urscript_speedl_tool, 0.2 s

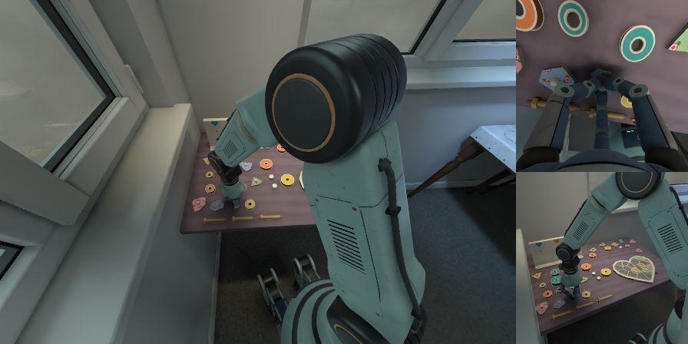R -92 609 325, -1 100 1, 98 1 -20, 8, tips 0 -11 147, 10 6 146, -11 6 146. Base. Camera 632, 0 79 61, 100 0 0

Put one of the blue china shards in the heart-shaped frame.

speedl(in_tool([0.001, 0.001, -0.049, 0.00, 0.00, 0.00]), a=5)
rq_move(255)
set_thumb([0.000, 0.007, -0.004])
set_index([-0.006, -0.004, -0.006])
set_middle([0.008, -0.004, -0.004])
set_base([0.000, 0.000, 0.00])
